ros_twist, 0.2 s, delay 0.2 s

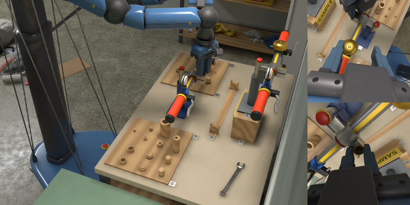R 672 -3 206, 0 0 -100, 49 87 0, 23. L 610 119 307, 20 -59 -78, -95 -32 0, 58. Base. Camera 1016 -1218 1088, -32 70 -64, 91 40 -1

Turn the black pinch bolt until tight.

right_twist: {linear: {x: 0.001, y: 0.000, z: -0.002}, angular: {x: 0.00, y: 0.00, z: -0.16}}
right_gripper: {position: 0.000}
left_twist: {linear: {x: 0.000, y: 0.000, z: 0.000}, angular: {x: 0.00, y: 0.00, z: 0.00}}
left_gripper: {position: 0.058}
cmd_vel: {linear: {x: 0.000, y: 0.000}, angular: {z: 0.00}}
